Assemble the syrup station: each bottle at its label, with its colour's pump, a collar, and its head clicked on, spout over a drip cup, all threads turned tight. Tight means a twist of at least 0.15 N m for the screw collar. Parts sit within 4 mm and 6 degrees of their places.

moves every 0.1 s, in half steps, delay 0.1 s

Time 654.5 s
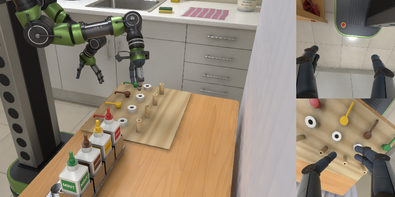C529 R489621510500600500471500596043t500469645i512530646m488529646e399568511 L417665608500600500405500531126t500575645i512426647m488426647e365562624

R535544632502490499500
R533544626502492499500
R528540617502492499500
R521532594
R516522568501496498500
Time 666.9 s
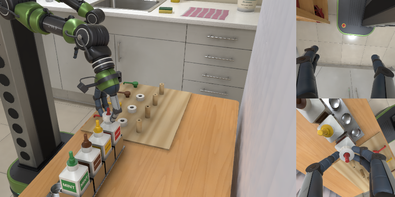C529 R469610433498600501438498578028t500478645i512523646m488523646e388540495 L417634607500600500405500531126t500575645i512426647m488426647e365531624

R498498501500526500500t500513496m500487496
R498500501500548500500
R496500501500568500500
R496502501500594500500
R496502501500616500500
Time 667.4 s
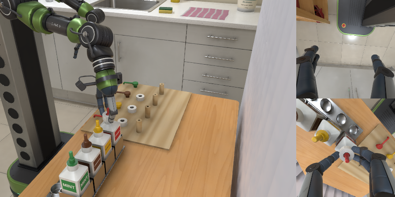C529 R469610434499600503462497592027t500478645i512523646m488523646e390539494 L417634607500600500405500531126t500575645i512426647m488426647e365531624

R498500499500630500500
R498500501502636501500
R498500501502638499500
R498500501504638499500
R499500502504638499500
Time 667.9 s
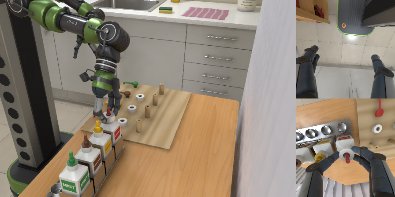C529 R468610434503600504548495587027t500478645i512523646m488523646e401536489 L417634608500600500405500531126t500575645i512426647m488426647e365531624

R497500503504638499500
R497500503504638499500
R499500502502638499500
R499500504502638499500
R499500504502638499500
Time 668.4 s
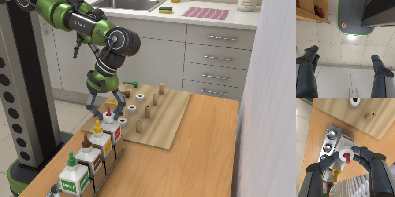C529 R468610434507600501598493520027t500478645i512523646m488523646e411530481 L417634608500600500405500531126t500575645i512426647m488426647e365531624

R499500504502638499500
R501500502503638497500
R501500502501638498500
R501500502501638498500
R502500501501638498500
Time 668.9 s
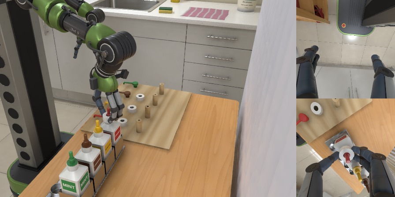C529 R468610434504600494566493425027t500478645i512523646m488523646e413527475 L417634608500600500405500531126t500575645i512426647m488426647e365531624

R502500501501640496500
R502500501501640496500
R502500501501640496500
R502500499501640496500
R502500499499640496500
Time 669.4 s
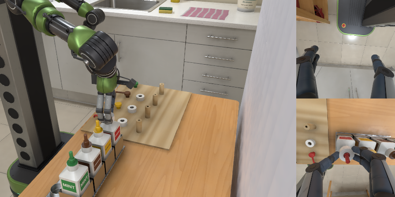C529 R469611434497600493477493403027t500478645i512523646m488523646e405531476 L417634608500600500405500531126t500575645i512426647m488426647e365531624

R502500499499640496500
R502500499499640496500
R499500498497640497500
R499500498497636497500
R499500498497622497500
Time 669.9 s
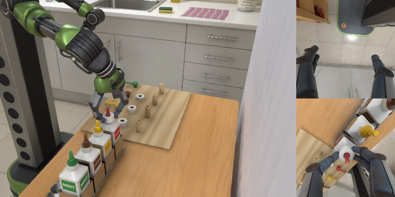C529 R469611434492600498407492464027t500478645i512523646m488523646e395537485 L417634608500600500405500531126t500575645i512426647m488426647e365531624

R501500498497604497500
R502498499497578497500
R502498499497556497500
R500498500498532499500
hold
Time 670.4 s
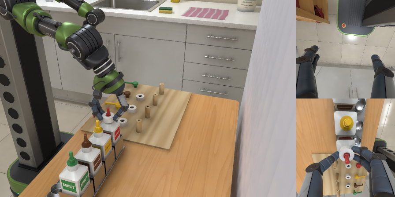C529 R469611434493600502403493522027t500478645i512523646m488523646e390539491 L417634607500600500405500531126t500575645i512426647m488426647e365531624

hold
hold
hold
R498498501500496500500t500510497i500491498m500490497
R499498502500490500500t500503499i500497499m500497499
R499498502500478500500t500499500i500501500m500501500
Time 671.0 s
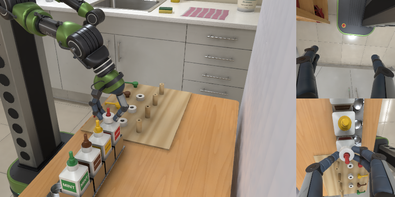C529 R469611434494600501404493527028t500478645i512523646m488523646e390539492 L417634607500600500405500531126t500575645i512426647m488426647e365531624

R499498502500464500500t500498500i500502500m500502500
R499498502500440500500t500497500i500503500m500503500
R499498502500418500500t500496500i500504500m500504500
R499498502500394500500i500503500
R499498502502376499500t500497500i500501500
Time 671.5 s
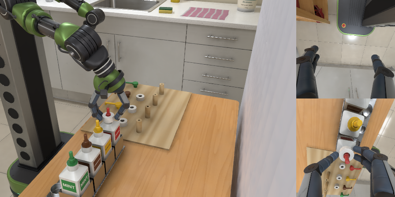C529 R469611434493600499400493499035t500474645i512526646m488526646e391539490 L417634608500600500405500531126t500575645i512426647m488426647e365531624

R501498502502362499500t500498500
R499498504502356499500t500498500i500501500
R499496502502354499500
R497496503502354499500
R497496503502354499500
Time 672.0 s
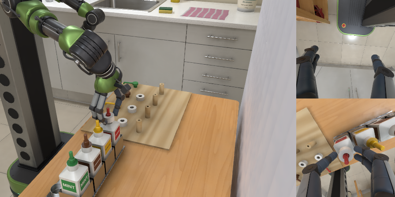C529 R469611434497600493450492414040t500471645i512528646m488528646e399535481 L417634607500600500405500531126t500575645i512426647m488426647e365531624

R497498503502354501500
R497498503502354501500
R497496503501354504500
R495496504501354502500
R496496501501354502500
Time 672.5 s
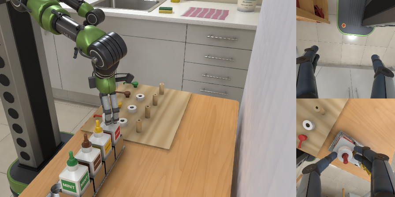C529 R469611434504600493547492412041t500471645i512529647m488528646e410528474 L417634607500600500405500531126t500575645i512426647m488426647e365531624

R496498501501354502500
R498498501501354502500
R496498501499354502500
R496498501499354502500
R498496501499354502500
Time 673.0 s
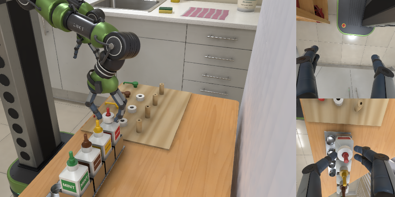C529 R468611434508600500598492483041t500471645i512529647m488528646e413528478 L417634607500600500405500531126t500575645i512426647m488426647e365531624

R498498499499354502500
R498498499498354501500
R498498499498354501500
R498498501498354501500
R500498500498354499500
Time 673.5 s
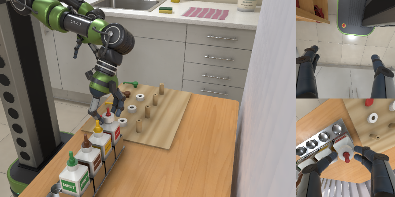C529 R469611434504600507558492581041t500471645i512529647m488528646e405534486 L417634608500600500405500531126t500575645i512426647m488426647e365531624

R500498500498354499500
R500498500498356499500
R502498499497372497500
R502498499499392496500
R500498500499422496500
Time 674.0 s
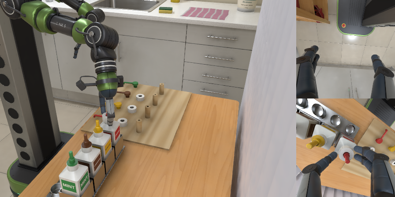C529 R469611434496600507465492594041t500471645i512529647m488528646e394538492 L417634608500600500405500531126t500575645i512426647m488426647e365531624

R500498500499446498500
R500498500499470498500
R500498500
hold
hold
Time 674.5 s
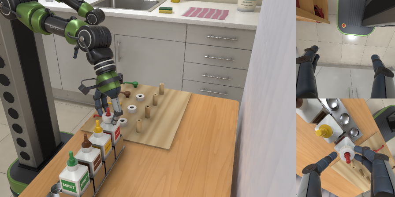C529 R469611434495600505439493579041t500471645i512529647m488528646e391539493 L417634607500600500405500531126t500575645i512426647m488426647e365531624

hold
R498500501500504500500t500503500i500496500m500496500
R498500501500508500500t500504500i500495500m500495500
R498500501500518500500t500504500
R498500501500530500500t500504500i500495500m500495500
R499500502500548500500t500504500i500495500m500495500
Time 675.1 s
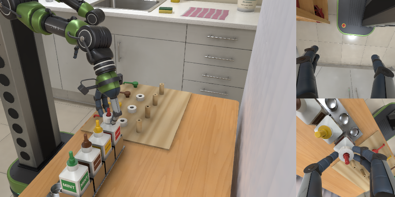C529 R469611433496600505441493581034t500474645i512525646m488525646e391539493 L417634607500600500405500531126t500575645i512426647m488426647e365531624

R496500501500568500500t500501500i500499500m500499500
R496498501500594500500t500507498i500496498m500494498
R496500501498616501500t500513496i500492497m500490497
R498498501498630501500t500514495i500490497m500488496
R498498499498636501500t500514495i500490497m500487496
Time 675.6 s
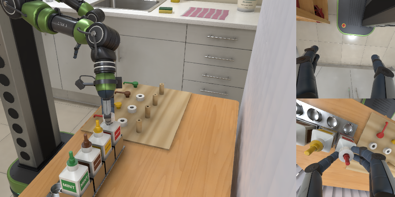C529 R468611434500600508497492600029t500477645i512522646m488523646e395538492 L417634608500600500405500531126t500575645i512426647m488426647e365531624

R498498501498636501500
R496498501499636502500t500513496
R496498501499636502500
R496498501501638502500
R497498503501638502500
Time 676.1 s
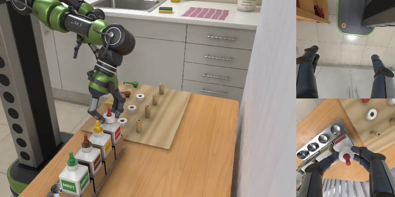C529 R468611434506600504579493561028t500477644i512522646m488523646e406533486 L417634608500600500405500531126t500575645i512426647m488426647e365531624

R497498503502638501500
R497498503502636501500
R497498503502636501500
R499498504502636501500
R499498504502638499500
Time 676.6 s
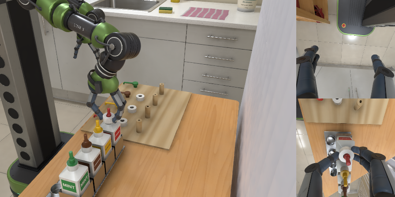C529 R468611434507600497596493471028t500477644i512522646m488523646e413528478 L417634607500600500405500531126t500575645i512426647m488426647e365531624

R499498504502638499500
R499498504502638499500
R501498504503638497500
R501498504503638497500
R501498502501638498500
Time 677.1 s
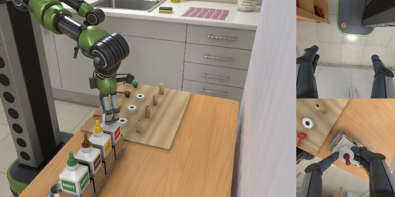C529 R469611434502600493532492406028t500477644i512522646m488523646e411528474 L417634607500600500405500531126t500575645i512426647m488426647e365531624

R501498502501638498500
R501498502501638498500
R502498501501638498500
R501498502499638498500
R500498500499638498500
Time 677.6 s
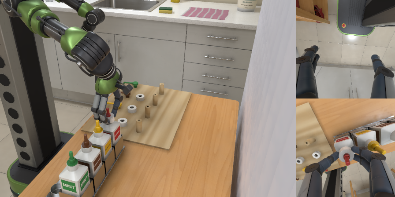C529 R469612434495600494441493420028t500477644i512522646m488523646e401534479 L417634607500600500405500531126t500575645i512426647m488426647e365531624

R500498500499636498500
R500498500499634496500
R500498500499620496500
R501498502497604497500
R501498502498578499500
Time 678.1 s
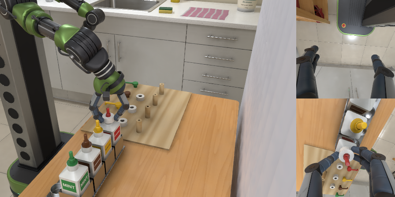C529 R469612434492600500400492498028t500477644i512522646m488523646e392538488 L417634607500600500405500531126t500575645i512426647m488426647e365531624

R500496500498554499500
R501498502499530498500
hold
hold
R498498501
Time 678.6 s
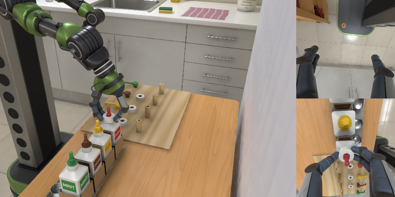C529 R469612434493600502404493528028t500477644i512522646m488523646e390539491 L417634607500600500405500531126t500575645i512426647m488426647e365531624

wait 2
R498496501500498500500t500507498i500495499m500493498
R498496501500492500500t500501500i500499500m500499500
R500496500500478500500t500499500i500502500m500502500
R501496502500462500500t500497500i500503500m500503500
R499498502500440500500t500497500i500504500m500504500
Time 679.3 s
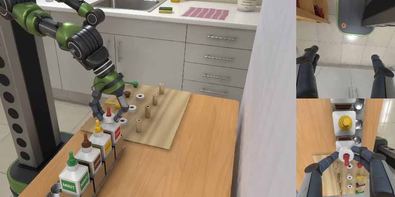C529 R469611434493600502403493524031t500476645i512523646m488524647e390539491 L417634607500600500405500531126t500575645i512426647m488426647e365531624

R499498504500420500500
R497500505500394500500
R499498502501374498500t500499500i500501500
R499498502501362498500t500498500i500502500
R501498502501356498500
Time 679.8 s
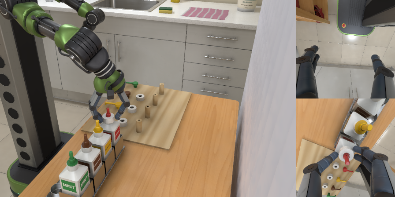C529 R469611434492600498403492476037t500473645i512526646m488528647e393538487 L417634608500600500405500531126t500575645i512426647m488426647e365531624

R499498504502354499500
R497496505502354499500
R497496503502354501500
R497496503502354501500
R497496503502354501500
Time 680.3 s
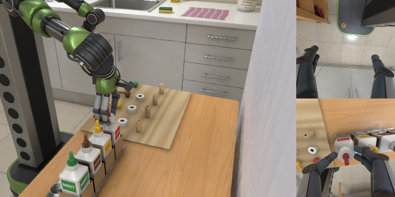C529 R469612434499600492478492403040t500471645i512528646m488528647e403532477 L417634607500600500405500531126t500575645i512426647m488426647e365531624

R495498504501354502500
R494498502501354502500
R494498502501354502500
R496496501501354502500
R496496501499354502500
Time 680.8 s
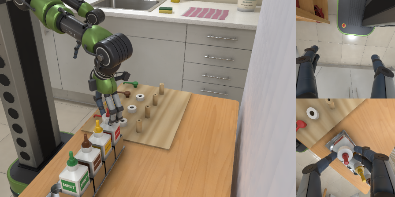C529 R468611434506600495571492430040t500471645i512528646m488528647e412527475 L417634607500600500405500531126t500575645i512426647m488426647e365531624

R498498501499354502500
R498498501499354502500
R498498501499354502500
R496498499499354502500
R498498499498354501500
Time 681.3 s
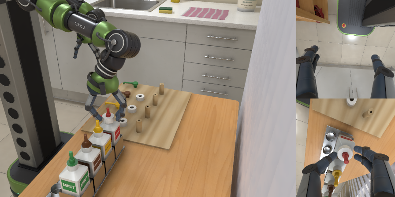C529 R469611434507600502597492524040t500471645i512528646m488528647e411530481 L417634607500600500405500531126t500575645i512426647m488426647e365531624

R498498499498354501500
R500498500498354501500
R500498500498354499500
R500498500498354499500
R500498500498356499500
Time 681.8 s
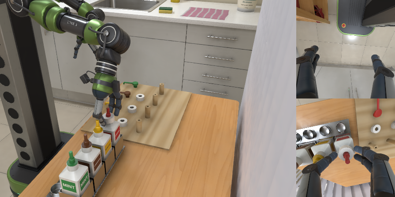C529 R469611434501600508531492595040t500471645i512528646m488528647e400536489 L417634608500600500405500531126t500575645i512426647m488426647e365531624

R502498499497372497500
R502498499499392496500
R500498500499422496500
R500498500499446498500
R498498501499470498500
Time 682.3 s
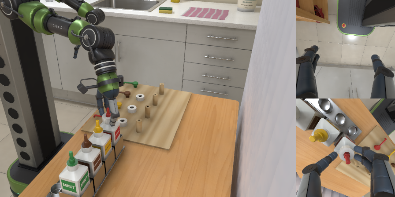C529 R469611434496600506449493586040t500471645i512528646m488528647e392539493 L417634608500600500405500531126t500575645i512426647m488426647e365531624

hold
hold
hold
hold
R498500501500504500500t500503500i500496500m500496500
R498500501500508500500t500504500m500495500
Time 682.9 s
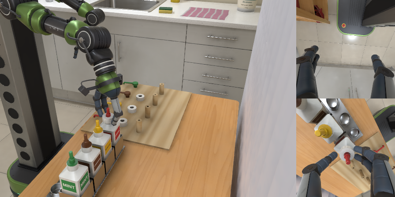C529 R469611434496600505438493578040t500471645i512528646m488528647e390539493 L417634607500600500405500531126t500575645i512426647m488426647e365531624

R498500501500518500500i500496500m500495500
R498500501500530500500t500504500i500496500m500495500
R498500501500550500500t500504500i500496500m500496500
R498498501500568500500t500499500i500501500m500499500
R498498501500592500500t500504499i500497499m500495499
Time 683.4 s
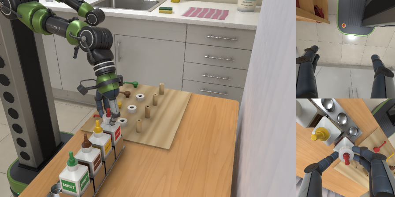C529 R469612434496600506451493587031t500475645i512523646m488523647e391539493 L417634608500600500405500531126t500575645i512426647m488426647e365531624

R496500501498612501500t500510497i500492498m500491497
R498500501498624501500t500515495i500489497m500488496
R498498499498630501500
R498498501498632501500i500489497m500488496
R496498501499630502500
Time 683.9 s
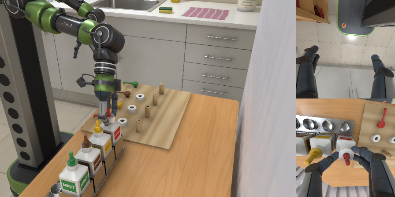C529 R468612434502600507522492597028t500477644i512522646m488522646e399537490 L417634608500600500405500531126t500575645i512426647m488426647e365531624

R496498501499614502500
R496498501501598502500
R496498501501584502500
R499496502500578500500
R499498502500576500500
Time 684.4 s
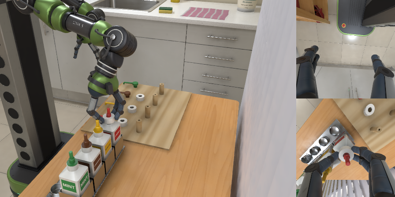C529 R468612434506600504584493554028t500477644i512522646m488522646e408532484 L417634607500600500405500531126t500575645i512426647m488426647e365531624

R499498502500574500500
R499498502501574502500
R497498503502574501500
R499496502502574499500
R499496502500574500500
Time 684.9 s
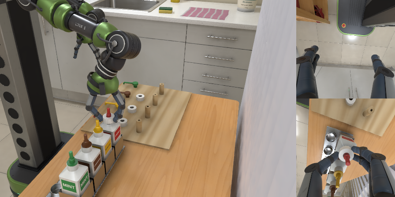C529 R468612434507600500600493504028t500477644i512522646m488522646e413528479 L417634607500600500405500531126t500575645i512426647m488426647e365531624

R499496502500576500500
R498496501500574500500
R498498501500492500500
hold
hold
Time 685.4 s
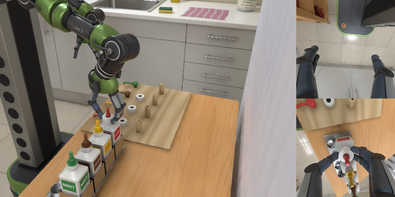C529 R468612434506600497592493462028t500476644i512520646m488522646e414527476 L417634607500600500405500531126t500575645i512426647m488426647e365531624

R499498502500488500500
hold
hold
R498496501499498498500t500511497i500493498m500490497
R498494501499496498500t500504499i500497499m500496499
